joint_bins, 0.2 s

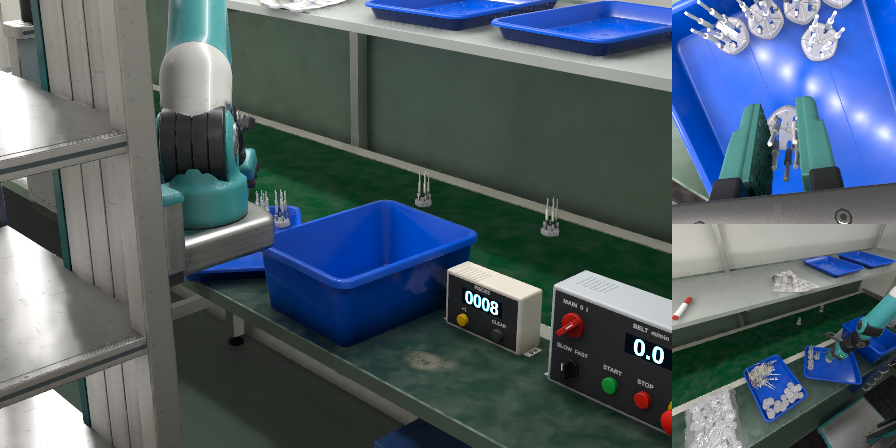R joints -52 40 133 6 -22 11, 508 211 102, 37 32 -87, 66 -75 1, 19. Torso joints 681. Camera -504 -1257 726, 61 71 -36, 76 -66 -2

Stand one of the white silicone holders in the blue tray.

120 147 120 128 116 129 50 128
